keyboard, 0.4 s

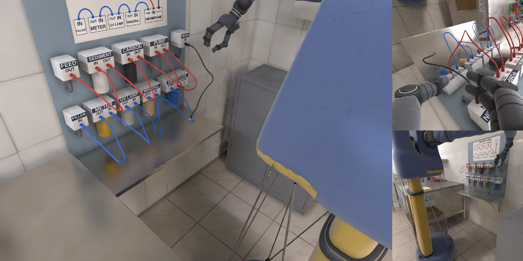R 100 422 1383, -58 77 -26, -71 -64 -31, 33, tips 0 -29 176, 15 27 178, -15 27 178. Base. Camera 1644, 3 57 82, 100 -4 0

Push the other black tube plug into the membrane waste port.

> d49 f57 s30 k21 e16 j9 index 0 2 0 middle 0 1 0
